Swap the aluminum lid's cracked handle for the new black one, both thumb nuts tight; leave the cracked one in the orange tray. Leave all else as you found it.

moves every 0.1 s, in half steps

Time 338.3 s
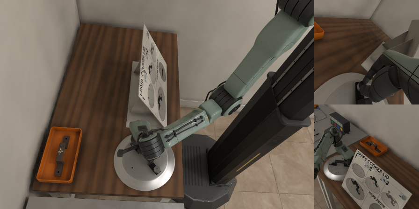C556 R509734356499600500481500598000t520543648i522568649m508552590r487548580e589676377

R499506502501496498500t501501500
R499496502501480498500
R499490502500464500500i499506502
R499492502499446502500t499500501i499502501
R501496502499432502500i500497500
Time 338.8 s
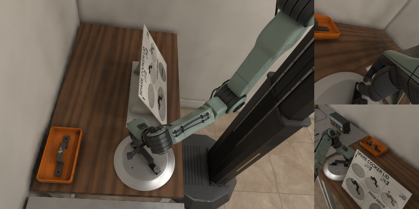C556 R509733356501600500449500586001t520543649i521574651m508552590r487548580e595678381

R502498501499428502500t499499500i501496499
R500498500499428502500i501496499
R500500500499428502500
R500500500499428502500
R499498502499434502500
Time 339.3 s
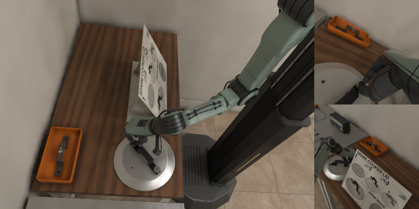C556 R509733356501600501406500534000t520543648i522569650m508552590r487548580e611680393

R499498502497438503500
R500500500498444501500
R502502501499448502500
R500502500499450502500
R499512502498456499500
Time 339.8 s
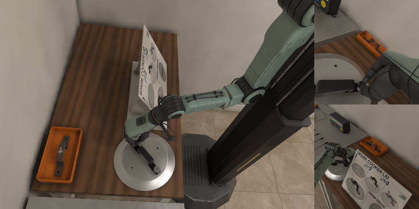C556 R509733356500600500401500487000t520543648i522569650m508552590r487548580e618680396

R499518502498470499500
R502514501500504500500
R504512501501534498500
R504512501501546498500i499502501
R504512501501552498500
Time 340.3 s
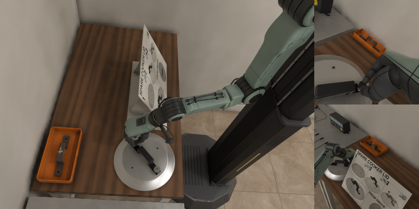C556 R508734356499600499400499500000t519543648i522568650m508552590r487548580e618680396

R504512501501556498500t500501501
R501512502502556499500
R502512501502558499500i499503501
R502512501501564498500
R501514502501570496500t501500500
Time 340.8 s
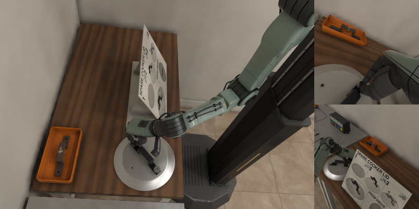C556 R509734356498600499412499547000t519544649i522568650m508552590r487548580e610680392

R501514502501578496500t501499500i499503500
R501514502501586496500i499504500
R502514501503590497500
R502512501503588497500i499505501
R499512502502558499500t501499500
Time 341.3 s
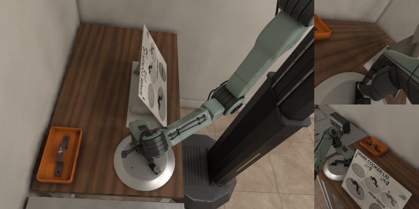C556 R509734356499600500476500597000t519543649i522569649m508552590r487548580e592677379

R499512502502524499500
R501510502t502499500
Ri499505502
Rt502499500
R499502502501488498500
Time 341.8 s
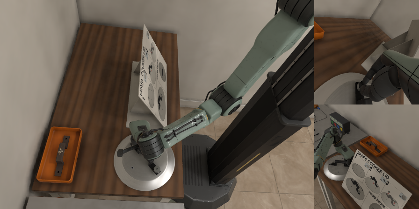C556 R509734356500600500480500598000t520543648i522568650m508552590r487548580e589676377

R499494502501472498500
R499492502500454500500t501500500
R501494502499438502500t499501500i499500500
R501496502499430502500i501497499
R502498501499428502500
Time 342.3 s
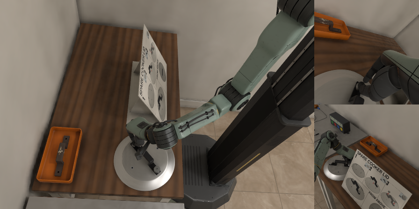C556 R509733356501600500433501574000t520543649i521571651m508552590r487548580e600679385

R500500500499428502500
R500500500499428504500i500499500
R500498500499432504500
R501498502499436502500
R499498502499440502500
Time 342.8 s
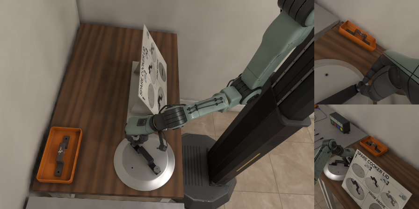C556 R509733356500600501402500517000t520543649i522570651m508552590r487548580e614680395

R500500500498446501500
R500502500498448501500
R499508502499452502500
R499516502500460500500
R502516501500486500500
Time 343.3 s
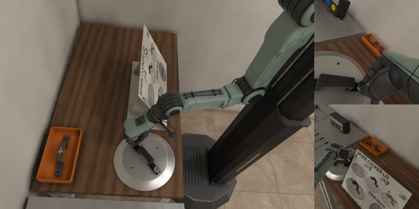C556 R508734356499600500403499475000t520543649i522569650m508552590r487548580e618680395

R504514501498522499500
R504514501501542498500
R502512501501550498500
R502512501501554498500
R502512501501556498500i500502500
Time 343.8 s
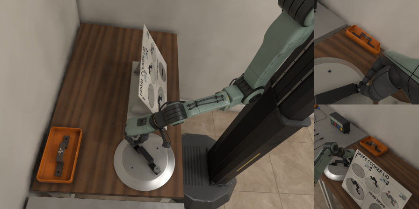C556 R508734356499600499401499516000t519543649i522568650m508552590r487548580e617680396

R502512501501556498500t501500500i499503500
R502512501501560496500
R502512501503568497500i499503501
R502512501502574499500
R502512501501582498500
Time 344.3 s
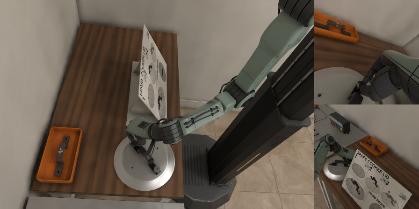C556 R509734356498600499429499570000t519543648i522569650m508552590r487548580e606680389

R500512500501588496500t502499501
R500512500501590496500
R500512500502574499500i499504502
R499512502502540499500
R499512502501514498500
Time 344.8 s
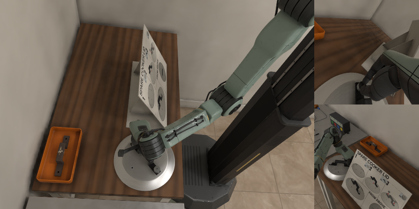C556 R509734356499600500480500598000t518543649i522567650m508552590r487548580e590677377

R499512502501504498500t503500500i499506501
hold
Ri499507501
R500504500501490498500t504500500
R499494502500476500500i499507502
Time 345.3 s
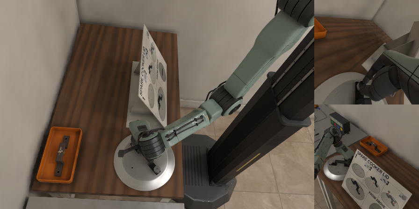C556 R509734356500600500478500597000t520543649i522569650m508552590r487548580e590677377

R499490502502458501500
R499494502502440501500t499500500i500500501
R500496500499430502500t497500500i500496499
R502498501499428502500
R502500501499428502500i501497499
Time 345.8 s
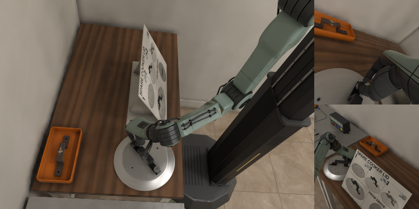C556 R509733356501600501424500566000t520543649i521570651m508552590r487548580e603680387

R500500500498428501500
R499500502498432501500
R499498502499436504500
R500498500499440504500
R500500500498444501500
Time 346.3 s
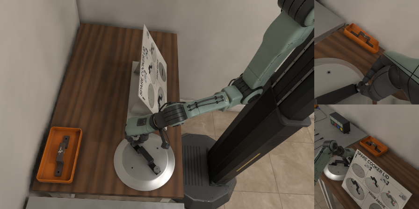C556 R509733356500600501401500514000t519543649i522570651m508552590r487548580e616680395

R499500502498448499500
R499504502499452502500
R500516500499458502500
R502518501
R502514501498514499500
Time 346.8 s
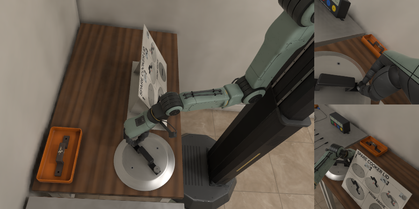C556 R508734356499600500403499477000t519543649i522569650m508552590r487548580e619680395

R504514501501540498500i499501500
R504512501501548496500
R502512501501552498500
R502512501501556498500
R502512501501558498500t501501500i499502501
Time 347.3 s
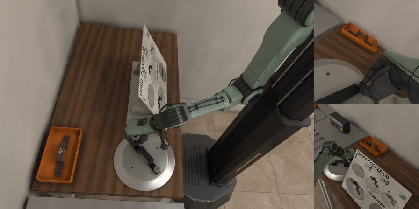C556 R508734356499600499402499519000t518543649i522569650m508552590r487548580e616680395

R502512501502560499500
R502512501503566497500t502501500
R502512501501572496500i499503501
R501512502501580498500
R501512502501586498500t502501499
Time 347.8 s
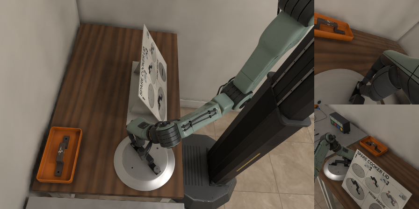C556 R509734356498600499433499574000t519543649i522568650m508552590r487548580e603680387

R500512500501590496500i499504500
R500512500501582496500
R500512500503548497500i499505501
R502510501
R501510502501504498500t501500501i499505502
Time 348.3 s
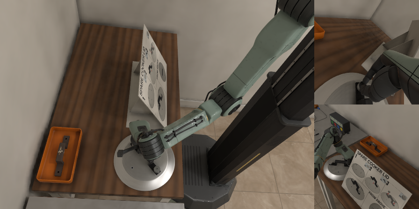C556 R509734356499600501480499598000t520544648i522568649m508552590r487548580e589676377

hold
R502508501501498498500t500499501
R502500501500484500500i498507502
R501492502500468500500
R499492502500448500500
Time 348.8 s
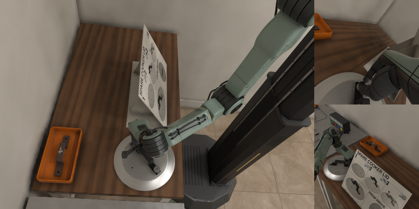C556 R509733356500600500463500593001t520543649i521574652m508552590r487548580e592678379

R500494500499434502500i500498500
R502498501499428502500t499500500i500496499
R502498501499428502500i501496499
R500500500499428502500
R499500502499428502500
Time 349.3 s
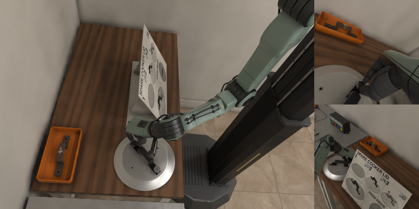C556 R509733356501600500416500555000t519543649i521570651m508552590r487548580e608680390

R499498502499434502500
R500498500499438504500
R500500500498442501500
R502500501498446501500
R500500500499450502500
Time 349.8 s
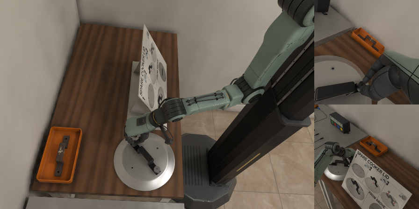C556 R509733356500600500400500494000t519543649i522570651m508552590r487548580e617680396

R499510502500454500500
R499520502498464499500
R499516502498496501500
R504512501500530500500
R504512501502546499500
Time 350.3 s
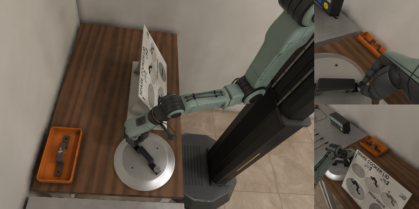C556 R509734356499600499401499489000t519543649i522569650m508552590r487548580e619680396

R502512501501552498500
R502512501501554498500i499502500
R502512501501556498500t502500499
R502512501501558496500
R502512501501564496500
